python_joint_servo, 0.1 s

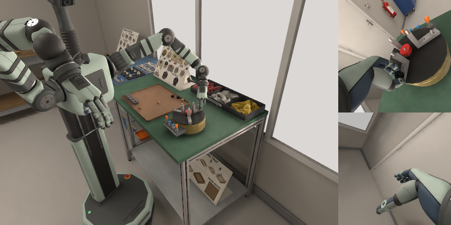R joints 168 24 26 92 45 -35 -29, 525 -249 458, 0 0 -100, 100 0 0, 81, tips 13 -10 103, 18 89 104, 3 89 105, -11 90 102. L joints 127 43 -23 79 -44 -42 -82, 459 429 107, 0 0 -100, -46 89 0, 14, tips 15 -24 104, 22 -53 106, 4 -49 104, -9 -36 47. Torso joints 799. Base. Camera 979 -505 762, -53 65 -54, 80 59 -7
right.servo_j([2.936, 0.424, 0.454, 1.610, 0.779, -0.616, -0.506])
right.gripper.move(0.081)
right.move_thumb(0.013, -0.010, 0.103)
right.move_index(0.018, 0.089, 0.104)
right.move_middle(0.003, 0.089, 0.105)
right.move_ring(-0.011, 0.090, 0.102)
left.servo_j([2.214, 0.757, -0.408, 1.386, -0.762, -0.726, -1.426])
left.gripper.move(0.014)
left.move_thumb(0.015, -0.024, 0.104)
left.move_index(0.022, -0.053, 0.106)
left.move_middle(0.004, -0.049, 0.104)
left.move_ring(-0.009, -0.036, 0.047)
torso.move(0.799)
base.move(0.000, 0.000, 0.000)

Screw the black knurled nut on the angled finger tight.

left.servo_j([2.198, 0.759, -0.398, 1.360, -0.777, -0.760, -1.442])
left.gripper.move(0.001)
left.move_thumb(0.005, -0.047, 0.094)
left.move_index(0.018, -0.036, 0.099)
left.move_middle(0.005, -0.041, 0.100)
